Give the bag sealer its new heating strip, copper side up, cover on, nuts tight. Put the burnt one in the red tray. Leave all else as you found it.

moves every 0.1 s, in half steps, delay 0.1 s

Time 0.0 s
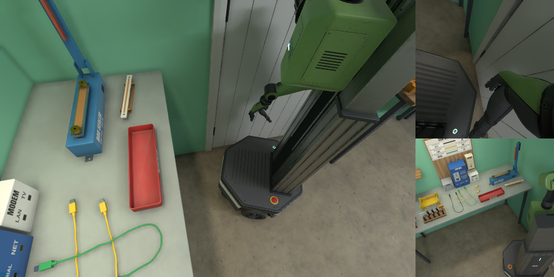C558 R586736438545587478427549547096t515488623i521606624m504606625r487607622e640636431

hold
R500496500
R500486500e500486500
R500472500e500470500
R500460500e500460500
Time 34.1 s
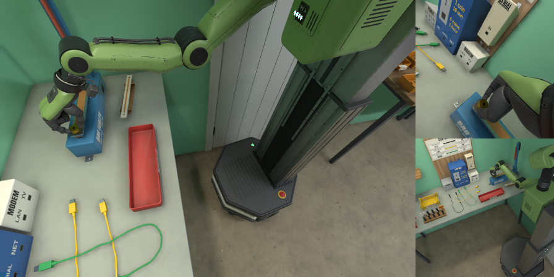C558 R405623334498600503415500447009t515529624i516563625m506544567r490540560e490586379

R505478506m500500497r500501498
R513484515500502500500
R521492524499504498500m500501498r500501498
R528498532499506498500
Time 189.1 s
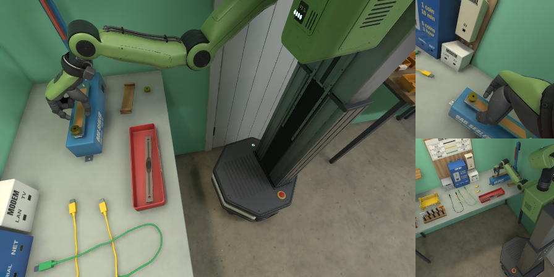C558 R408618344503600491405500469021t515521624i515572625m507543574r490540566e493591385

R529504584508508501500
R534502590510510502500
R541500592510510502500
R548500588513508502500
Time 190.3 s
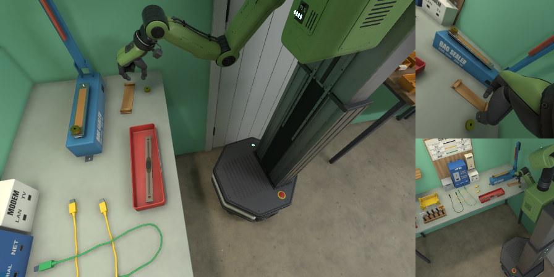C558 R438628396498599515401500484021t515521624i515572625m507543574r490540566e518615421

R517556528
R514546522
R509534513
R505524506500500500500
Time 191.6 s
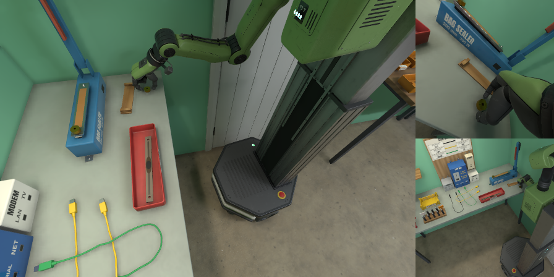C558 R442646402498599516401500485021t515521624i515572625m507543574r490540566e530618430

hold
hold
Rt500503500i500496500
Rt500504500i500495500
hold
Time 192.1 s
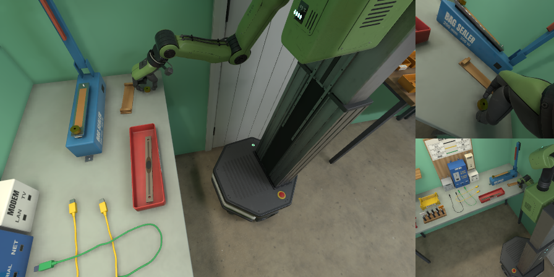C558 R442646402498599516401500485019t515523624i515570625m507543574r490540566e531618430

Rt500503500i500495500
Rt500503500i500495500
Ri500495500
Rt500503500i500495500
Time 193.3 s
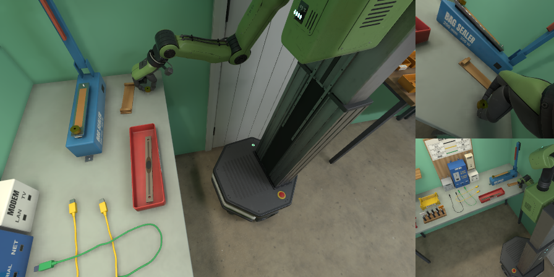C558 R442646402498599516401500485010t515528624i515562625m507544569r490540561e531618430

hold
Rm500500497r500501497
hold
R499502498m500500497r500501498
hold
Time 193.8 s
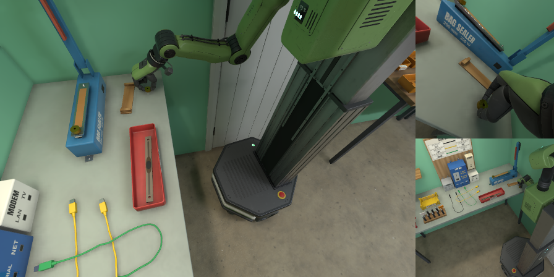C558 R442646402498599516401500485010t515528624i515562625m507544565r490541557e531618430

hold
Rm500501499r500502499
hold
R500496500
R499486498
R489472494
R481462487
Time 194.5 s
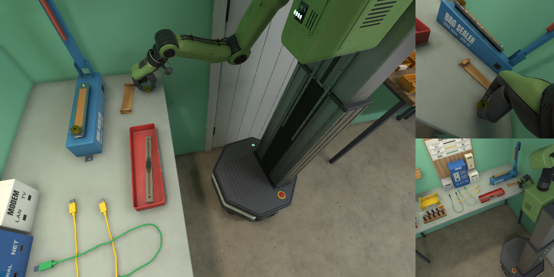C558 R442645402498599516401500485010t515528624i515562625m507545563r490543556e530618429

R473452481
R466440477
R458432473
R448426471498498501500
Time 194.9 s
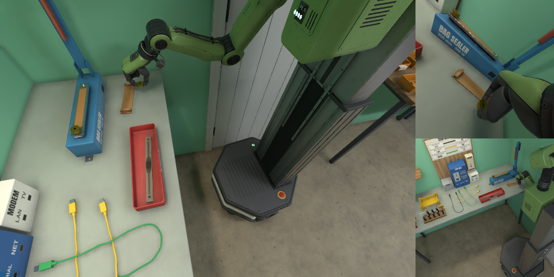C558 R436635398498599516401500485010t515528624i515562625m507545563r490543556e522616425

R435434469500496500500
R420450469500496500500
R410472470500494500500
R404488472500492500500
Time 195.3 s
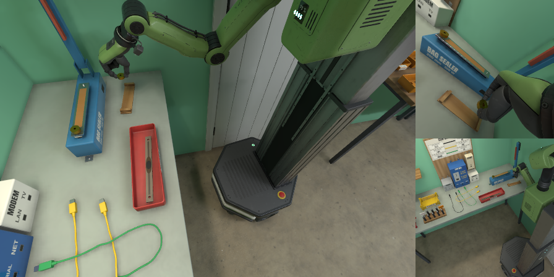C558 R422621392498599515402500482010t515528624i515562625m507545563r490543556e506608415

R411498474501492502500
R419500475500492503500
R435500477500492503500
R449500481500494503500
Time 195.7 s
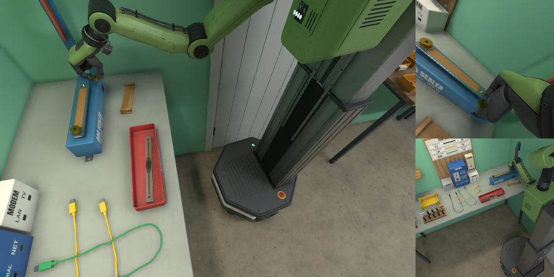C558 R403620386497599515403501477010t515528624i515562625m507545563r490543556e492597407

R465504488500496503500
R479508492501496502500
R490508495
hold
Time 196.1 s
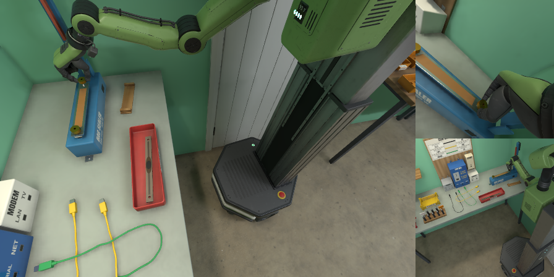C558 R394621383496599516404500473010t515528624i515562625m507545563r490543556e487590404

hold
hold
R498502501
R496504501
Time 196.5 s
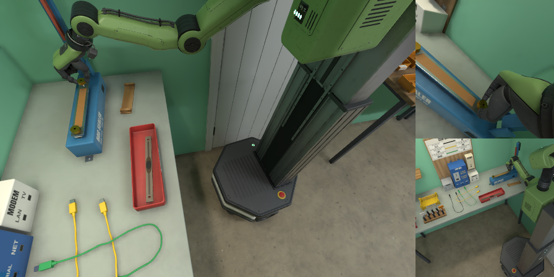C558 R394621383495599516404500472010t515528624i515562625m507545563r490543556e487590404

hold
R500502500
R502504499
R500504500
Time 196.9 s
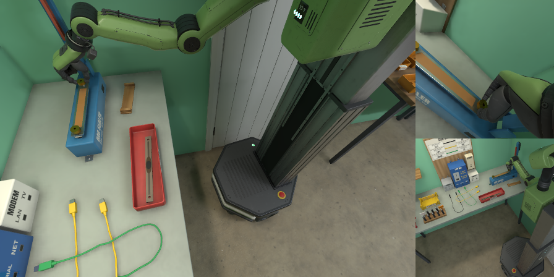C558 R393622383495599516404500472010t515528624i515562625m507545563r490543556e487590404

R500504500
R500504500
hold
hold
R500500500
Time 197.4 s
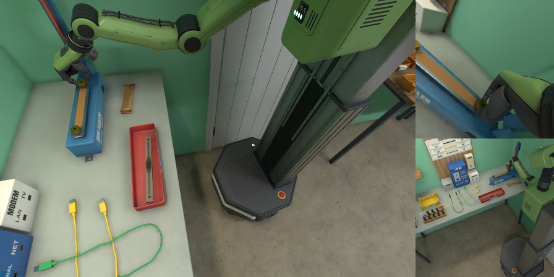C558 R394623383495599516404500472010t515528624i515562625m507545563r490543556e487590404

R500496500
R500494500
R500492500
hold
hold
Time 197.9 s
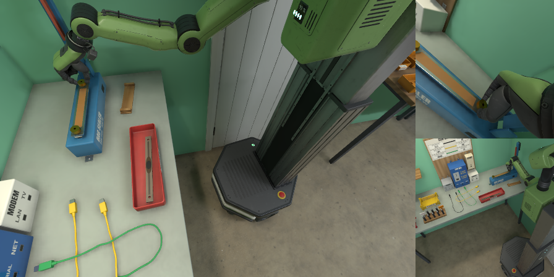C558 R394622383496599516404500472010t515528624i515562625m507545563r490543556e487590404

R498490501
R498488501500502500500
hold
R500502500
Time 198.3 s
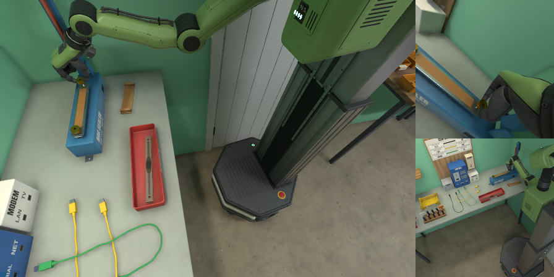C558 R393620383495599515404500473010t515528624i515562625m507545563r490543556e486589404

R500506500500500500500
R502506499
R502504499
R500504500
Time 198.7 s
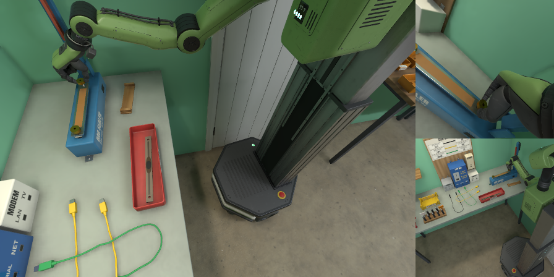C558 R393622383496599515404500473010t515528624i515562625m507545563r490543556e487589404

hold
hold
hold
R500498500
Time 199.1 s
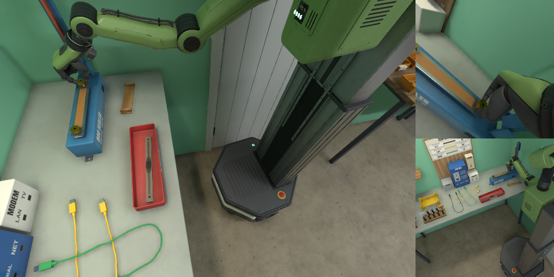C558 R393622383496599515404500473010t515528624i515562625m507545563r490543556e487590404

R502494499
R500492500
R500492500
hold
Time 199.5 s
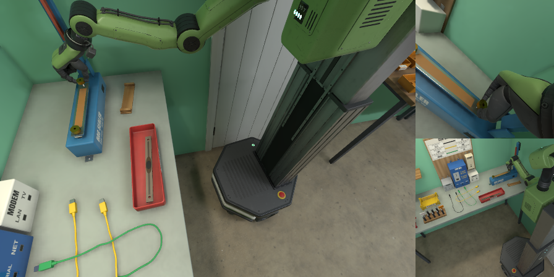C558 R393621383496599515404500473010t515528624i515562625m507545563r490543556e486589404

hold
hold
R503500497
R506502495500498500500
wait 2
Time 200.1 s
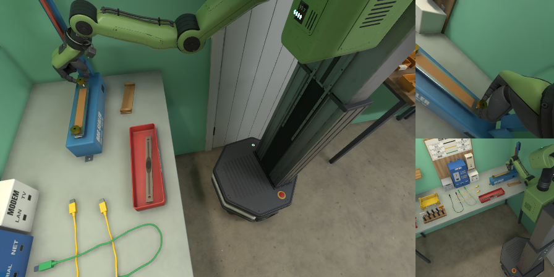C558 R394621383495599515404500473010t515528624i515562625m507545563r490543556e487590403

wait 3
R503500500
R503502500
R500504500
R500504500
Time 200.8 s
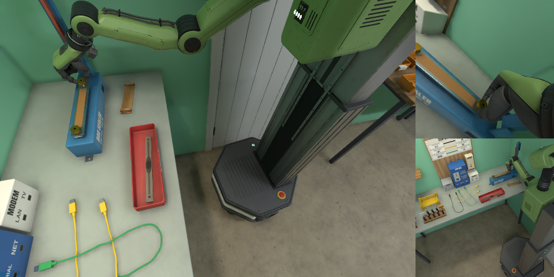C558 R394621382495599516404500472010t515528624i515562625m507545563r490543556e487590404

R500504500
R500504500
hold
hold
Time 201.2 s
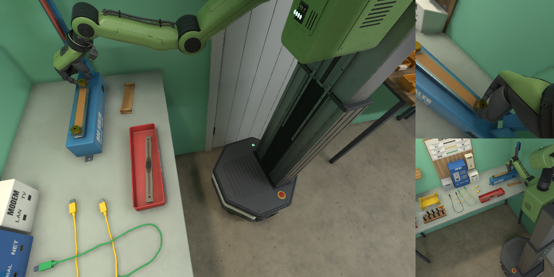C558 R394622382495599516404500472010t515528624i515562625m507545563r490543556e487590404

R500506500t501508498i501493498
R500508503t501500500i500499500
Rt500498500i500502500
R503506503t500497500i500503500
